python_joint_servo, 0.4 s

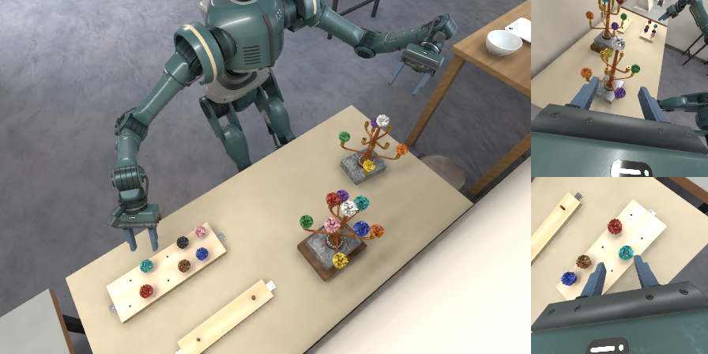R joints -14 58 42 95 -134 83 22, 376 -671 122, 42 -35 -83, -65 -76 -1, 50. L joints 53 33 -10 82 -83 99 -48, 538 208 270, 14 -86 -49, -99 -16 1, 70. Torso joints 376. Base. Camera 834 -591 945, -42 33 -85, 65 76 -3
right.servo_j([-0.246, 1.019, 0.727, 1.666, -2.331, 1.452, 0.383])
right.gripper.move(0.050)
left.servo_j([0.922, 0.583, -0.177, 1.430, -1.453, 1.722, -0.837])
left.gripper.move(0.070)
torso.move(0.376)
base.move(0.000, 0.000, 0.000)

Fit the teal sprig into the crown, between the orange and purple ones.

right.servo_j([-0.204, 1.032, 0.631, 1.545, -2.358, 1.361, 0.390])
